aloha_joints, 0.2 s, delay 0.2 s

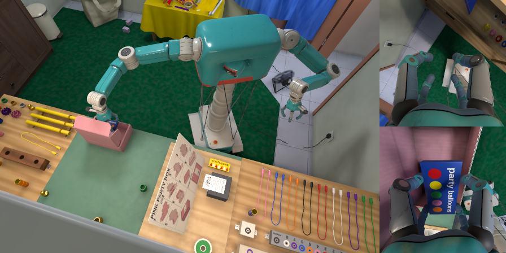R joints -28 77 27 71 -98 80 36, 218 -776 127, 11 -4 -99, -36 93 -8, 81, tips 0 -50 124, 44 0 123, 0 45 123, -48 0 123. L joints 38 56 -40 135 -127 106 33, 376 271 154, 29 10 -95, 79 -59 18, 54, tips 0 34 123, 33 0 123, 0 -33 123, -34 0 124. Torso joints 472. Base. Camera 901 -441 1253, -46 10 -88, 19 98 1
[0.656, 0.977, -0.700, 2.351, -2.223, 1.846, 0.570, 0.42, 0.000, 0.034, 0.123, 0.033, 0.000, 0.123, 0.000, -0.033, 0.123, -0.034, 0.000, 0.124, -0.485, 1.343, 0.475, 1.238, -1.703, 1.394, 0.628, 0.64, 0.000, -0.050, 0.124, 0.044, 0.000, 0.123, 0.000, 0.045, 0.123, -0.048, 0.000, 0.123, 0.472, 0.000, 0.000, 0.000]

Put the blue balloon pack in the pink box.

[0.657, 0.975, -0.701, 2.351, -2.223, 1.847, 0.570, 0.42, 0.000, 0.033, 0.123, 0.034, 0.000, 0.123, 0.000, -0.033, 0.123, -0.034, 0.000, 0.124, -0.373, 1.348, 0.372, 1.113, -1.716, 1.375, 0.602, 0.52, -0.001, -0.042, 0.123, 0.035, -0.003, 0.123, -0.004, 0.034, 0.122, -0.033, -0.003, 0.122, 0.472, 0.000, 0.000, 0.000]
